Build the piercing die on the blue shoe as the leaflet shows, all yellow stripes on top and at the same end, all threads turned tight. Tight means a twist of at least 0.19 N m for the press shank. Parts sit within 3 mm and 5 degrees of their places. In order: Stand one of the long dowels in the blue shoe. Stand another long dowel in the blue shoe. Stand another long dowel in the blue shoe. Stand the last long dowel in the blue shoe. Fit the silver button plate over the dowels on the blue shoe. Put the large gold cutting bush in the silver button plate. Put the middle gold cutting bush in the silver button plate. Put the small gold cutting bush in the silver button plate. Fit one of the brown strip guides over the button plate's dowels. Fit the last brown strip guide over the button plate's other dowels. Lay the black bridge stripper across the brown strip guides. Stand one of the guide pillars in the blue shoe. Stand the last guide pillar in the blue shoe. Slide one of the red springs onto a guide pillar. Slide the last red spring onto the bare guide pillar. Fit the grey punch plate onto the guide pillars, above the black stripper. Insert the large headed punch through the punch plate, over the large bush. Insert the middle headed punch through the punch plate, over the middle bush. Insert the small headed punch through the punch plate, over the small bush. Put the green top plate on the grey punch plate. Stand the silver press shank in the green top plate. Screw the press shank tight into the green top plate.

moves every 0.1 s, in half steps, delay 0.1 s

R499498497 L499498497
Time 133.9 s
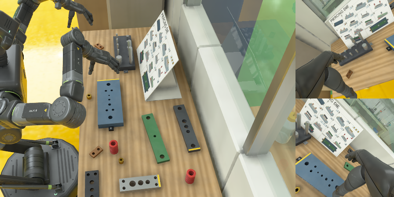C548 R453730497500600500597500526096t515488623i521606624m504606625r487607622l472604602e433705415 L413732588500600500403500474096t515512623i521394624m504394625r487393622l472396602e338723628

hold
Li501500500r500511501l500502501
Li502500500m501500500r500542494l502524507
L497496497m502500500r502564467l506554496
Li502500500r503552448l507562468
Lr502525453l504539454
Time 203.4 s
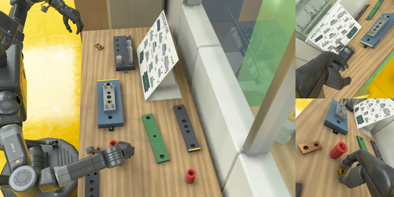C548 R475786417500600500526500597018t515529625i524563626m506562626r490540566l478539559e400741367 L406736580500600500402500518023t515472625i524434625m507434625r490460566l479461559e328723628

Rt500500499i500499500m501494500
Rt500504499i500497499m500498499
Rt501510497i499496498m499497498r500500499l501500499
Rt501514496i499494498m499497497r500500497l501500497
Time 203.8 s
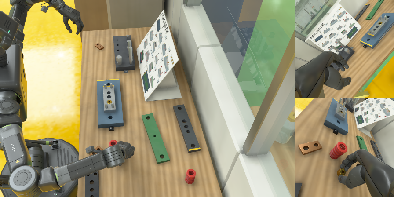C548 R475786417500600500526500597016t515529625i524561626m506560626r490540566l478539559e400741367 L406736580500600500402500518023t515472625i524434625m507434625r490460566l479461559e328723628

Rt501513497m500496498
Rt501511497r500500497
Rm500495498r500500497l500500498
R504488506t502511497l500500498
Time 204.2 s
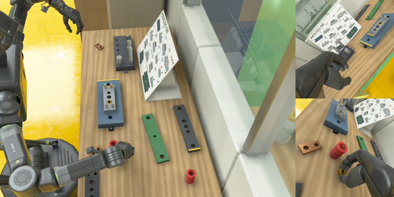C548 R475786417500600500526500597015t515531624i524561626m506560625r490540562l479540556e400741367 L406736580500600500402500518023t515472625i524434625m507434625r490460566l479461559e328723628

R512468515t502512497r500500497l500501498e514490507
R520450539i499493498r500500497l501501498e530490517
R522438569m500494498l500501498
R512440598r500501497l500501498
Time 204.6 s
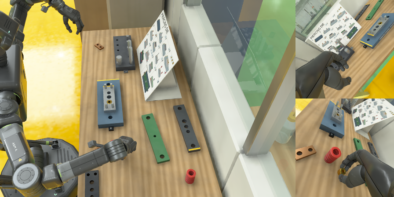C548 R478778424500600500526500597015t515531624i524561626m506560625r491540559l479541553e405740370 L406736579500600501402500518023t515472625i524434625m507434625r490460566l479461559e328723628

R494444619t501513497
R474454629t501513496l500501498
R460462632r499501499
R453466632m499494497e542488536
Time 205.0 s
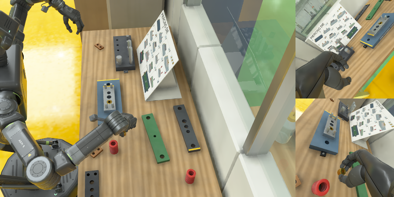C548 R475769450500600499526501597015t515531624i524561626m506560626r490541557l478542551e415739377 L406736580500600500402500518023t515472625i524434625m507434625r490460566l479461559e328723628

R452468629e545484541
R450470629r500502499e550484552
R449470633502500501500t502514496i498492497e556486564
R451476631e557484573
